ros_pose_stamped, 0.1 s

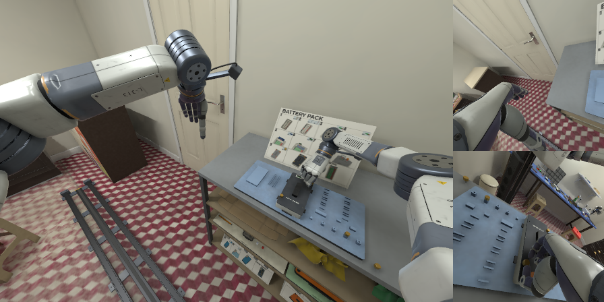R 507 -495 44, 1 1 -100, -44 90 0, 8, tips 18 30 106, 18 63 108, 6 43 74, -10 41 66, -22 39 60. L 589 -39 341, 0 0 -100, -100 0 0, 96, tips 15 12 123, 21 -106 124, 4 -106 125, -13 -107 122, -28 -104 102. Base. Camera 136 -20 562, 79 -18 -58, -23 -97 0
right_pose: {position: {x: 0.5070, y: -0.4951, z: 0.0442}, orientation: {x: -0.225, y: 0.974, z: 0.003, w: 0.007}}
right_gripper: {position: 0.0076}
right_thumb: {thumb_x: 0.0177, thumb_y: 0.0304, thumb_z: 0.1062}
right_index: {index_x: 0.0177, index_y: 0.0631, index_z: 0.1076}
right_middle: {middle_x: 0.0065, middle_y: 0.0431, middle_z: 0.0737}
right_ring: {ring_x: -0.0101, ring_y: 0.0405, ring_z: 0.0657}
right_little: {little_x: -0.0215, little_y: 0.0389, little_z: 0.0596}
left_pose: {position: {x: 0.5894, y: -0.0394, z: 0.3406}, orientation: {x: -0.707, y: 0.707, z: 0.000, w: 0.000}}
left_gripper: {position: 0.0960}
left_thumb: {thumb_x: 0.0150, thumb_y: 0.0120, thumb_z: 0.1231}
left_index: {index_x: 0.0211, index_y: -0.1057, index_z: 0.1242}
left_middle: {middle_x: 0.0040, middle_y: -0.1062, middle_z: 0.1253}
left_ring: {ring_x: -0.0126, ring_y: -0.1069, ring_z: 0.1215}
left_little: {little_x: -0.0282, little_y: -0.1044, little_z: 0.1022}
base: {forward: 0.0000, left: 0.0000, turn_left: 0.000}

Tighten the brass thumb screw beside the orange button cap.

right_pose: {position: {x: 0.5053, y: -0.4951, z: 0.0424}, orientation: {x: -0.343, y: 0.939, z: 0.000, w: 0.000}}
right_gripper: {position: 0.0079}
right_thumb: {thumb_x: 0.0177, thumb_y: 0.0300, thumb_z: 0.1064}
right_index: {index_x: 0.0176, index_y: 0.0636, index_z: 0.1075}
right_middle: {middle_x: 0.0064, middle_y: 0.0435, middle_z: 0.0731}
right_ring: {ring_x: -0.0101, ring_y: 0.0406, ring_z: 0.0658}
right_little: {little_x: -0.0214, little_y: 0.0389, little_z: 0.0595}
left_pose: {position: {x: 0.5889, y: -0.0396, z: 0.3412}, orientation: {x: -0.707, y: 0.707, z: 0.000, w: 0.000}}
